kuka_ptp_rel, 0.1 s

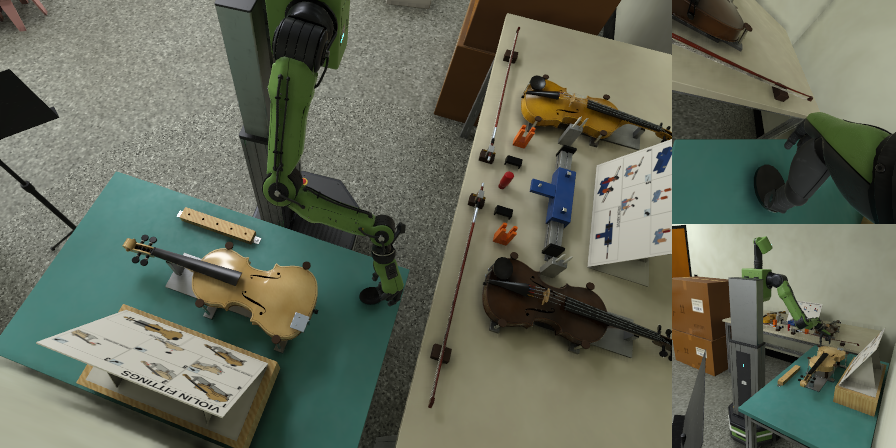R joints -6 35 88 -67 50, 396 -478 68, -18 -13 -97, 70 -72 -3, 47, tips 15 4 124, 15 89 125, 6 43 74, -10 41 66. Torso joints 864. Base. Camera 330 -915 1289, -9 44 -89, 96 26 3

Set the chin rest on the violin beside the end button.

PTP_REL {A1 -0.97, A2 0.22, A3 0.04, A4 0.52, A5 4.77}
